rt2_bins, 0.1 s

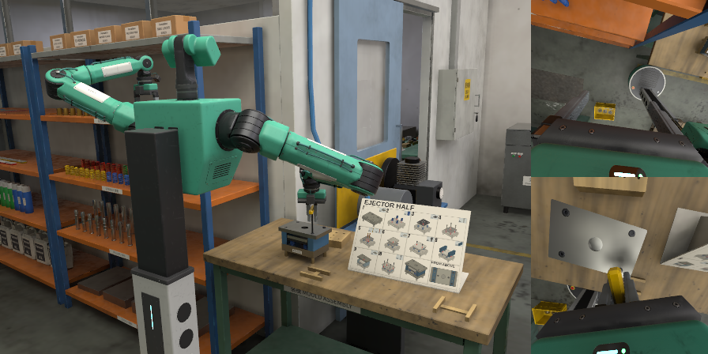R 494 -227 196, 6 2 -100, 37 -93 0, 15. L 301 504 643, 0 0 -100, 0 -100 0, 110. Base. Camera -1069 -1122 773, 79 57 -22, 58 -82 -4

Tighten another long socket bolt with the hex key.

0 128 127 128 129 127 83 255 128 128 128 128 128 128 0 128 128 128
